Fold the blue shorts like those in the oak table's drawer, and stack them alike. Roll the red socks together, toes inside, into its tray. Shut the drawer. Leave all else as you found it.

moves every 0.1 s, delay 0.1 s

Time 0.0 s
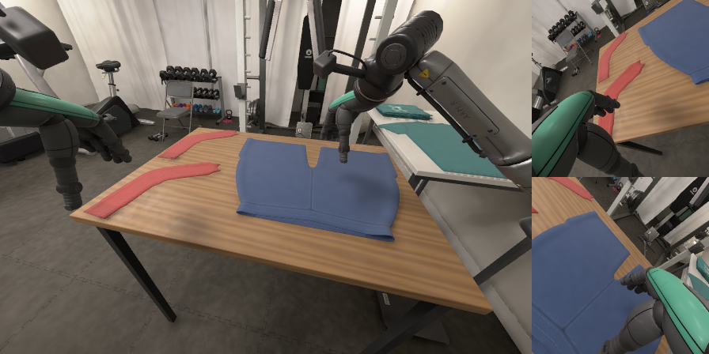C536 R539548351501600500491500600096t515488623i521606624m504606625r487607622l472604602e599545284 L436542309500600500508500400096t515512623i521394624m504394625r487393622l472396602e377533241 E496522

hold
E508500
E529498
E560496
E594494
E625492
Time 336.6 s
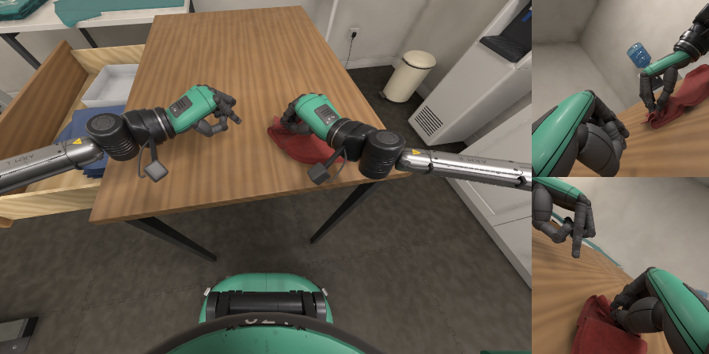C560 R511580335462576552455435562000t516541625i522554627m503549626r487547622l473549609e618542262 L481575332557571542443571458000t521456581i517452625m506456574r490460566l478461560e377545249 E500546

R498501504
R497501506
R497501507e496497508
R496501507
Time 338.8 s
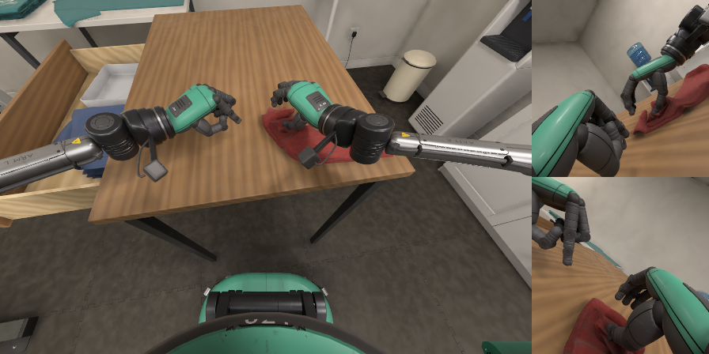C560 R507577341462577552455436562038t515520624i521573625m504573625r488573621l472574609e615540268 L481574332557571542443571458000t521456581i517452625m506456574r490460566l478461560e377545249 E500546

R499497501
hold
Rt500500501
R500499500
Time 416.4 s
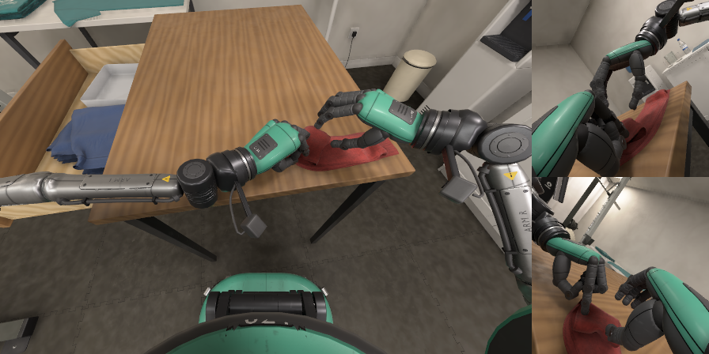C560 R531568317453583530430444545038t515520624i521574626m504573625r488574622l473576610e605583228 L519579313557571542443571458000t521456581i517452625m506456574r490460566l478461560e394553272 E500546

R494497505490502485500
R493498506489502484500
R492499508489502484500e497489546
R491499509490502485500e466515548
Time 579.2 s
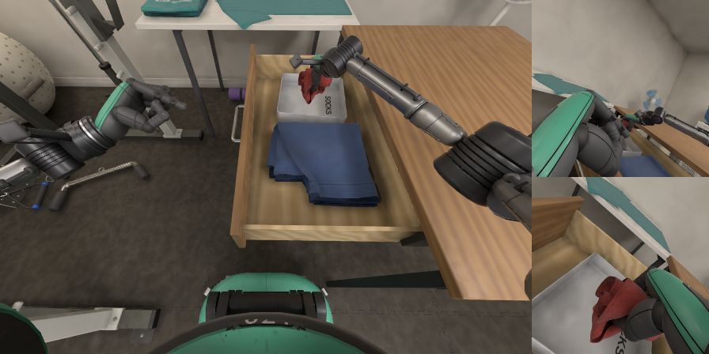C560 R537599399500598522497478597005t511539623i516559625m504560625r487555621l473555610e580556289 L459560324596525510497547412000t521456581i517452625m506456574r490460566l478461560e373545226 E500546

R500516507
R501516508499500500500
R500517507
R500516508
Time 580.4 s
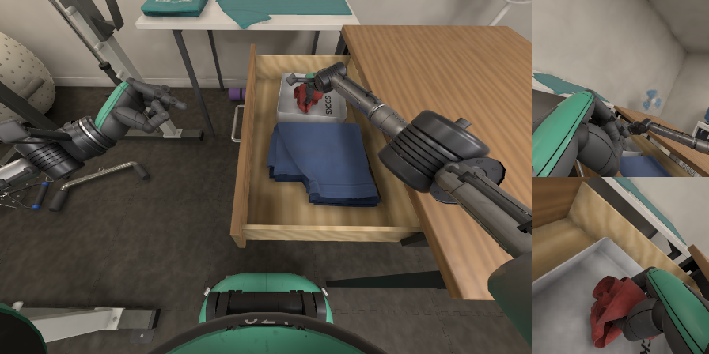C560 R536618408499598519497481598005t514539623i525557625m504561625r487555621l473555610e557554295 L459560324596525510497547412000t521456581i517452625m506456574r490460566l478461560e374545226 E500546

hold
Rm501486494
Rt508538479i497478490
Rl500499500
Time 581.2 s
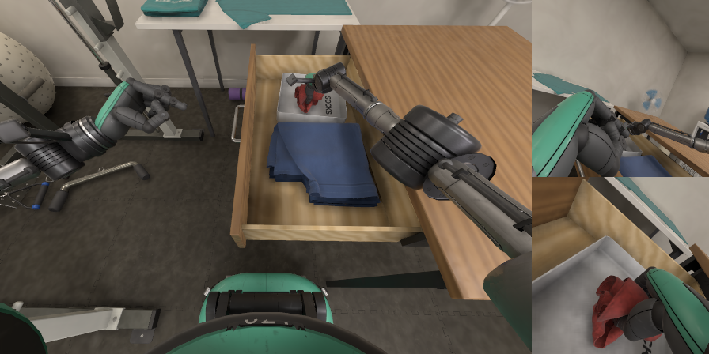C560 R536618408500598519497481598005t512539623i519559625m503560626r487555621l472555610e556554295 L459560324596525510497547412000t521456581i517452625m506456574r490460566l478461560e373545226 E500546

hold
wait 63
Rt506531486i499484494m501493497r501502501l499505501
Rt502499502i500509503m501515502r500516504l496523502
R500498500t502464504i500537502m501532502r500539503l498537498
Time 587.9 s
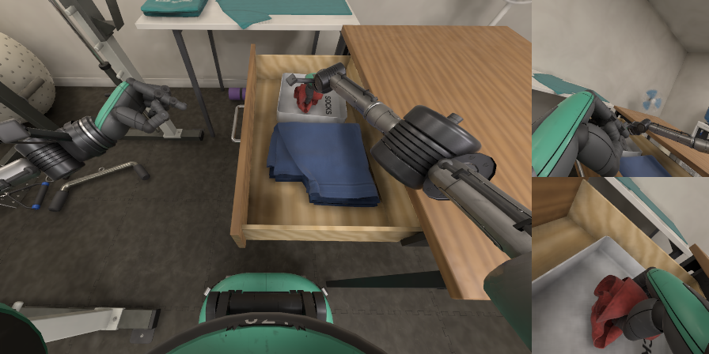C560 R536618408500598519497481598008t513539624i521561627m503564627r487561623l471562611e556554295 L459560324596525510497547412000t521456581i517452625m506456574r490460566l478461560e373545226 E500546

Rt502452500i499539499m501536500r500541499l501539493
Rt502449494i499537493m501526498r501531496l503525492
Rt500476495i500516496m500516497l502512494
Rt500493498i500508498m500507498
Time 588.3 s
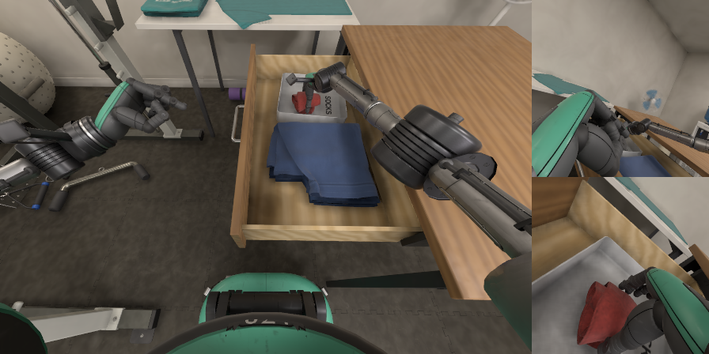C560 R536618408500598519497481598096t516487623i521603625m504601626r488603622l472600605e556553295 L459560324596525510497547412000t521456581i517452625m506456574r490460566l478461560e373545226 E500546

Rt499503501r500502500
hold
hold
R500499499
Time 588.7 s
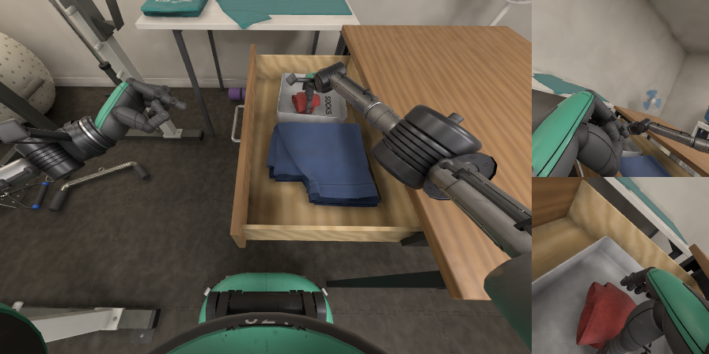C560 R536618408500598519497481598096t515489623i521604625m504604625r488605622l473600605e556553295 L459560324596525510497547412000t521456581i517452625m506456574r490460566l478461560e373545226 E500546

hold
R501499500
R501498500
hold
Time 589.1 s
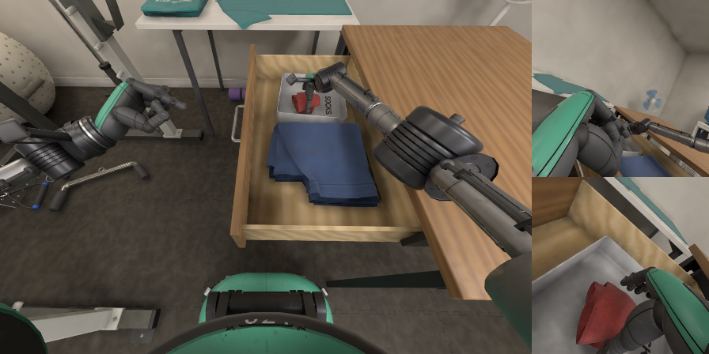C560 R536617408499598519497481598096t515490624i521604625m504604625r488605622l473600605e557554295 L459560324596525510497547412000t521456581i517452625m506456574r490460566l478461560e373545226 E500546

hold
R500499500
hold
R499498500
R500498500
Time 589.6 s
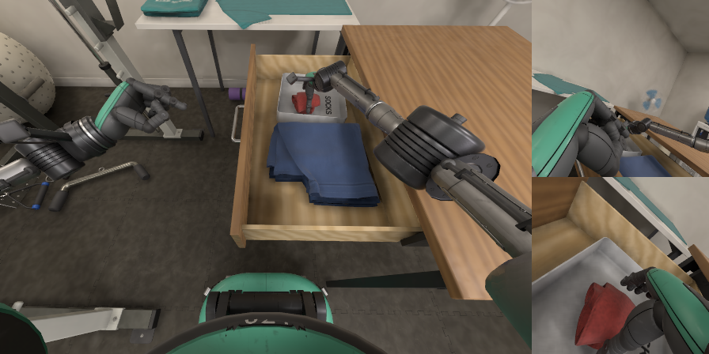C560 R536617408500598519497481598096t515490624i521604625m504604625r488605622l473600605e557554295 L459560324596525510497547412000t521456581i517452625m506456574r490460566l478461560e373545226 E500546

hold
R500498500
hold
hold
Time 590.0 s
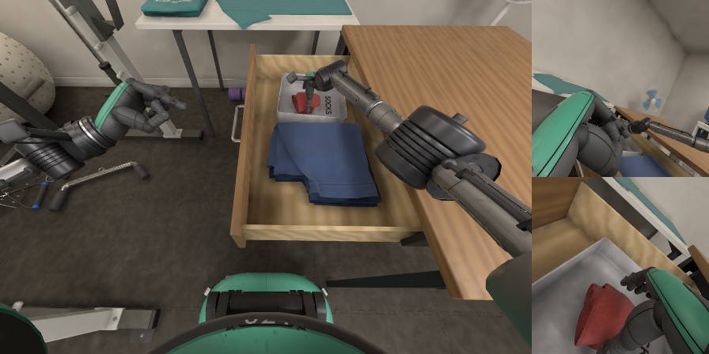C560 R536616408500598519497481598096t515490624i521604625m504604625r488605622l473600605e558554295 L459560324596525510497547412000t521456581i517452625m506456574r490460566l478461560e373545226 E500546

R500499499
hold
R501498500
hold
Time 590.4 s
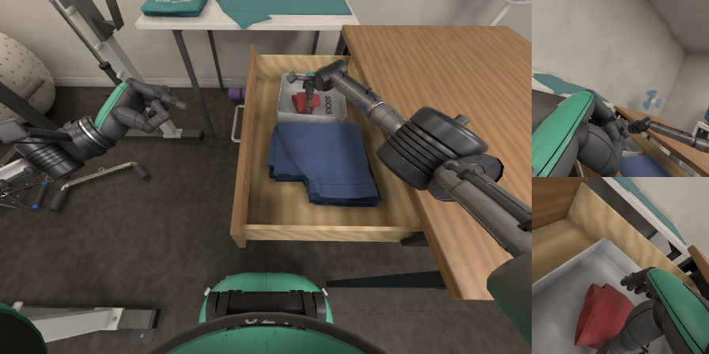C560 R537616408500598519497481598096t515490624i521604625m504604625r488605622l473600605e558554295 L459560324596525510497547412000t521456581i517452625m506456574r490460566l478461560e373545226 E500546

hold
R499499500
hold
R500498500
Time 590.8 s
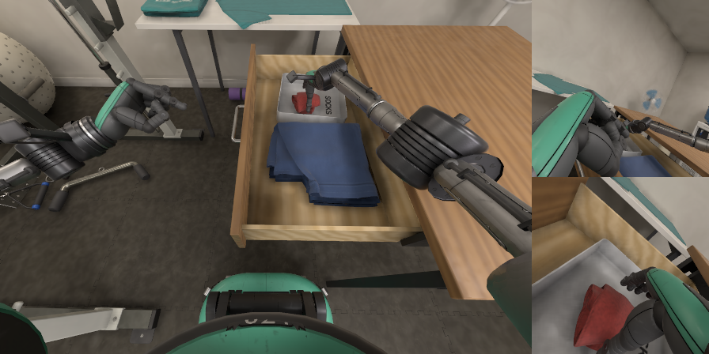C560 R536615408500598519497481598096t515490624i521604625m504604625r488605622l473600605e558554295 L459560324596525510497547412000t521456581i517452625m506456574r490460566l478461560e373545226 E500546

hold
hold
R500499499
R500498499
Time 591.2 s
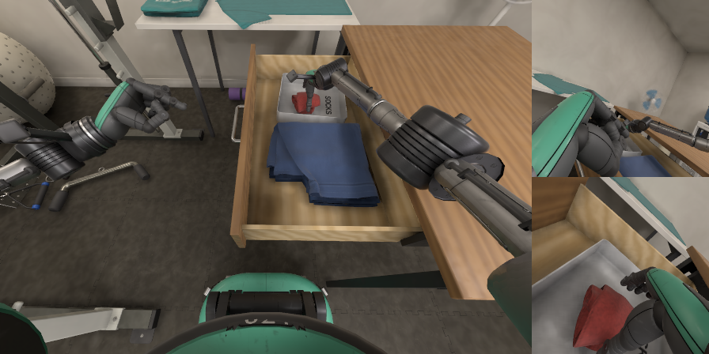C560 R536615408499598519497481598096t515490624i521604625m504604625r488605622l473600605e559554295 L459560324596525510497547412000t521456581i517452625m506456574r490460566l478461560e373545226 E500546

hold
hold
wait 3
R500493500
R500486499
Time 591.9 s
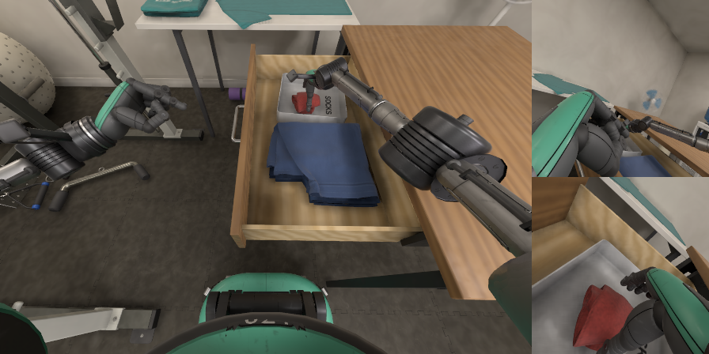C560 R536614408500598519497481598096t515490624i521604625m504604625r488605622l473600605e560554295 L459560324596525510497547412000t521456581i517452625m506456574r490460566l478461560e373545226 E500546

R500478498
R500474496e523495499
R499472495e522493499
R499472493
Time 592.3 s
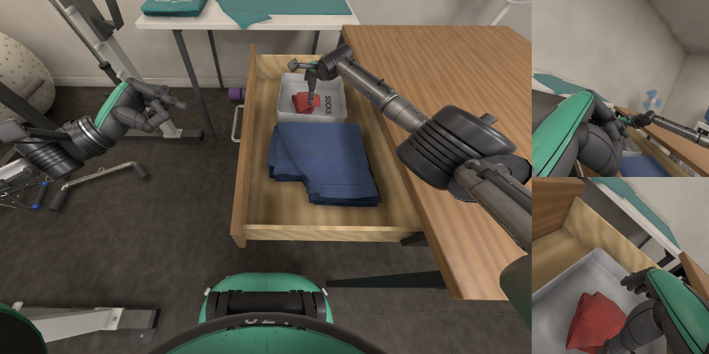C560 R537604406500598519497481598096t515490624i521604625m504604625r488605622l473600605e568552294 L459559324596525510497547412000t521456581i517452625m506456574r490460566l478461560e373545226 E500546

R499472491
R499473489499500500500
R498474487
R497475487
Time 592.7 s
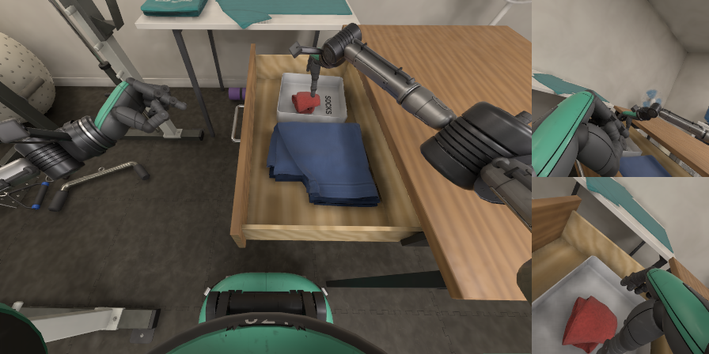C560 R536593402500598519497481598096t515490624i521604625m504604625r488605622l473600605e576551293 L459559324596525510497547412000t521456581i517452625m506456574r490460566l478461560e373545226 E500546

R497479488499500500500
R498484490
R498491494
R500497497
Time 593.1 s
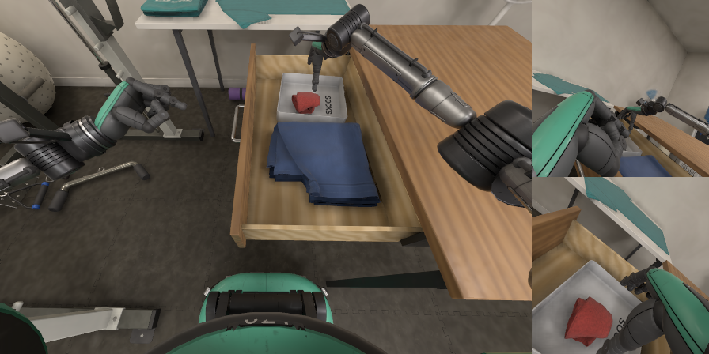C560 R535587398500598518497482598096t515490624i521604625m504604625r488605622l473600605e580550292 L459559324596525510497547412000t521456581i517452625m506456574r490460566l478461560e373545226 E500546

hold
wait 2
R501493497 L500504500
R502485493501499500500 L501510500
R504476487503500500500 L501517501
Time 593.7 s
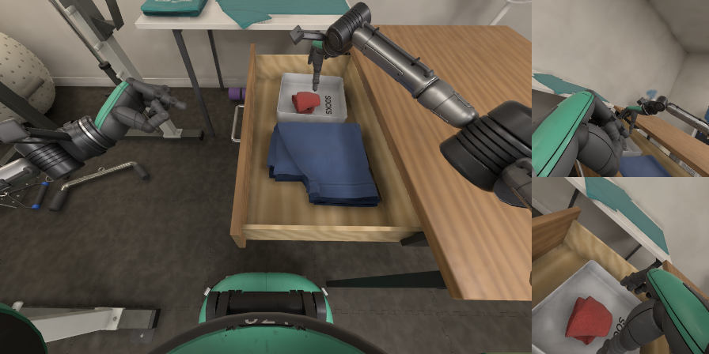C560 R536584397500598518497482598096t515490624i521604625m504604625r488605622l473600605e582549291 L459561324596525510497547412000t521456581i517452625m506456574r490460566l478461560e374546226 E500546

R506471482503500500500 L502521501
R507468478504500501500 L503525501
R508468475504500500500e527492487 L504528501
R510470472504500500500 L505529502500501500500
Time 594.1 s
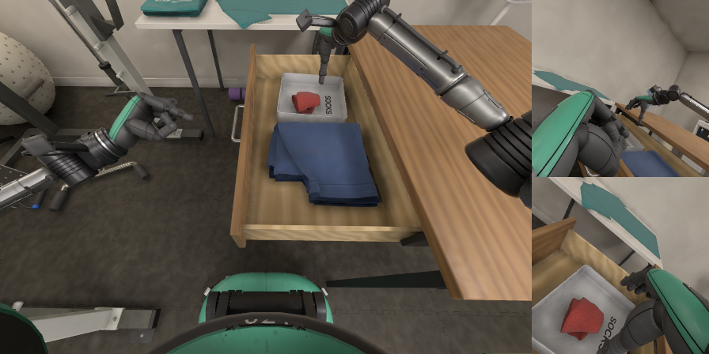C560 R538573390499597523497476597096t515490624i521604625m504604625r488605622l473600605e591548287 L460570324596525510497547412000t521456581i517452625m506456574r490460566l478461560e376553227 E500546

R511470471504500500500 L505529502
R512473470503500500500 L505529502
R513474469503500500500 L506529501
R515475467503500500500 L506530501
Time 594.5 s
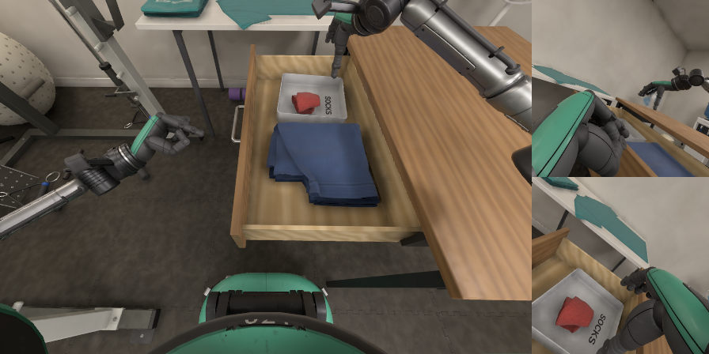C560 R543562379499596529497471596096t515490624i521604625m504604625r488605622l473600605e602546280 L461582325597524509497547412000t521456581i517452625m506456574r490460566l478461560e379562229 E500546

R516476465504499500500 L507531501
R517476464504499500500 L508531501
R518478463504500500500 L509530501
R519480462503500501500 L511525501
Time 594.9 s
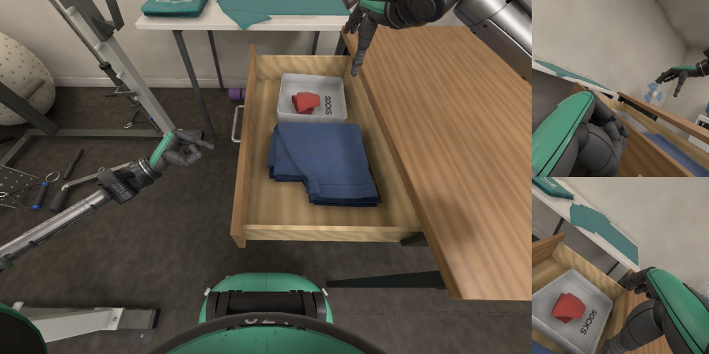C560 R550551363499593536497464593096t515490624i521604625m504604625r488605622l473600605e613543269 L465596326597524509496547412000t521456581i517452625m506456574r490460566l478461560e384570230 E500546

R520482462503500501500e526485464 L513520501
R520485462503500500500e525482461 L517514501
R518487464503500500500 L520510501
R515491471502500500500 L519505501
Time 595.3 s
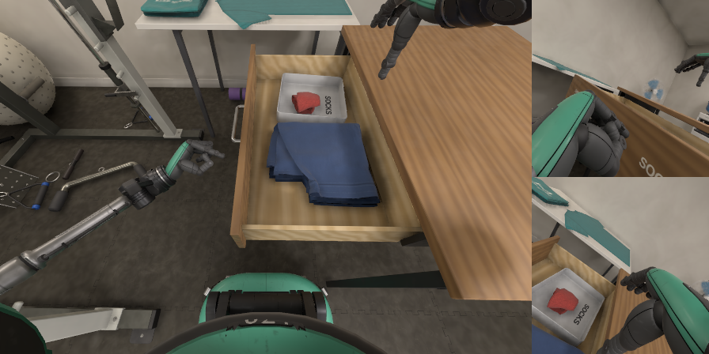C560 R557545350499592540497460591096t515490624i521604625m504604625r488605622l473600605e623536254 L470602326596525509497547412000t521456581i517452625m506456574r490460566l478461560e389576232 E500546

R511494479502500500500 L515502501
R506497489 L509501500
hold
hold
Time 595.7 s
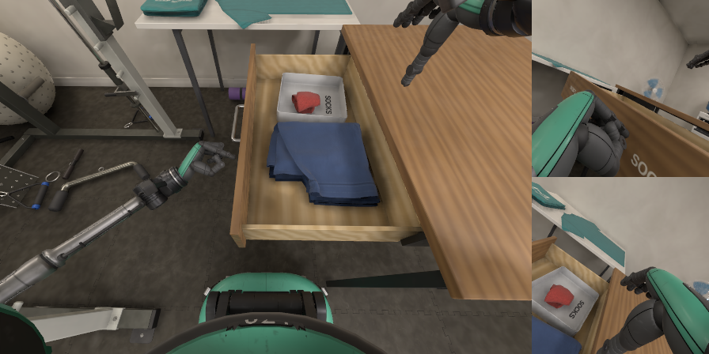C560 R561543343499590543497457590096t515490624i521604625m504604625r488605622l473600605e626533246 L476603326596525509496547412000t521456581i517452625m506456574r490460566l478461560e391578233 E500546

hold
hold
L504499500
L507499500
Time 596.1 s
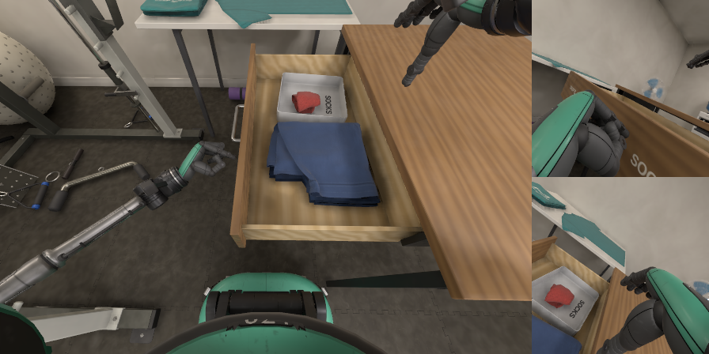C560 R561543343499591542497458591096t515490624i521604625m504604625r488605622l473600605e626533247 L476603326596525509497547412000t521456581i517452625m506456574r490460566l478461560e391578233 E500546

L509499500
L509500500
L509500500
L511500499
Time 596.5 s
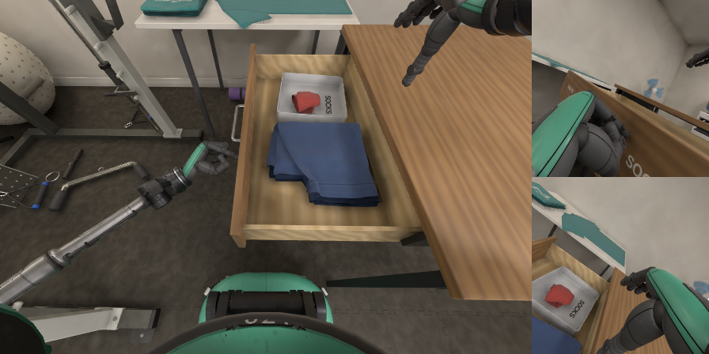C560 R561543343499591542497458591096t515490624i521604625m504604625r488605622l473600605e626533247 L479603327596525510497547412000t521456581i518453624m506456574r490460566l478461560e392579233 E500546

L515500498
L519500498i499498501
L521500498i499497501
L523500498
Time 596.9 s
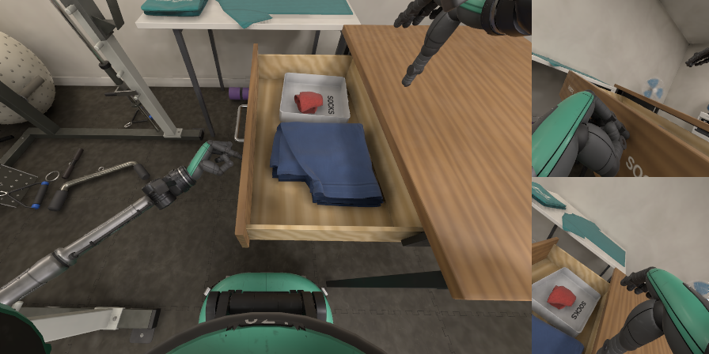C560 R561543343499591542497458591096t515490624i521604625m504604625r488605622l473600605e626533247 L483603327596525510497547412000t521456581i518454624m506456574r490460566l478461560e394581234 E500546

L526500498
L529500498i499496501
L533500498
L536500498i499495502
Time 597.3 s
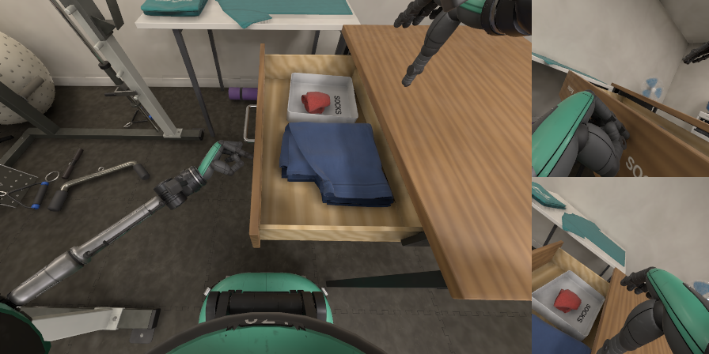C560 R561543343499591542497458591096t515490624i521604625m504604625r488605622l473600605e626533247 L491603327596525510497547412000t521456581i518455624m506456574r490460566l478461560e398584236 E500546

L539500497i499495502
L540500498i499495502
L541500498i499494502
L541499498
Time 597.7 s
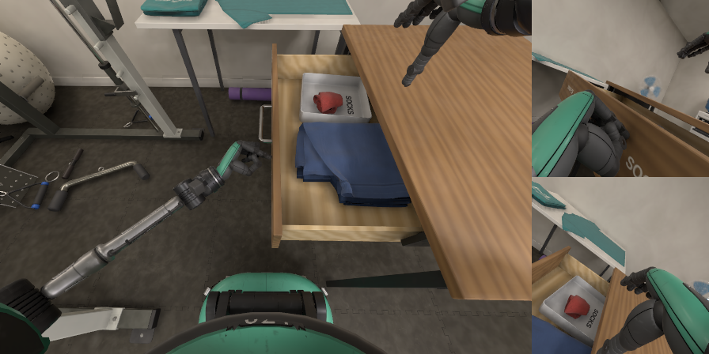C560 R561543343499591542497458591096t515490624i521604625m504604625r488605622l473600605e626533247 L505603327596525510497547412000t521456581i518454624m506456574r490460566l478461560e406589239 E500546

L541499498
L541499498i499493502
L542499498
L542499498i498492502
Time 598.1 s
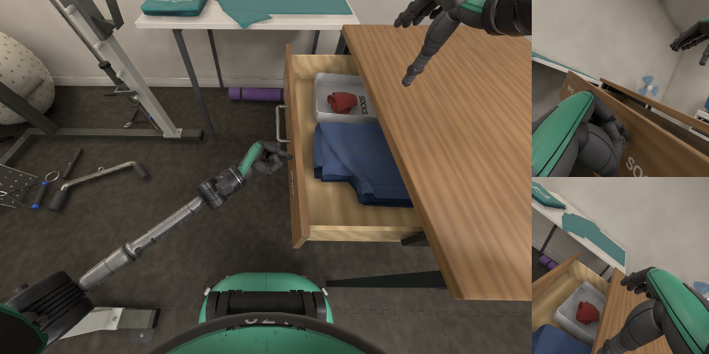C560 R561543343499591542497458591096t515490624i521604625m504604625r488605622l473600605e626533247 L517603327596525510497547412000t521456581i518454624m506456574r490460566l478461560e415594242 E500546

L542499498
L541499498
L541498498499500500500
L541498499i498491503
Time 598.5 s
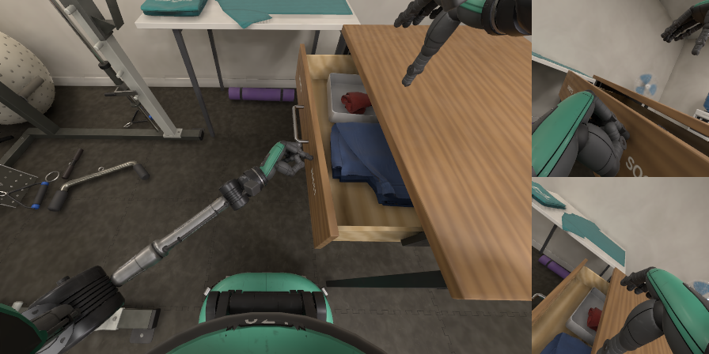C560 R561543343499591542497458591096t515490624i521604625m504604625r488605622l473600605e626533247 L532604326596525510497547412000t521456581i518455624m506456574r490460566l478461560e426597244 E500546

L541498499
L541498498
L539498498i498489503
L538498498i498489503
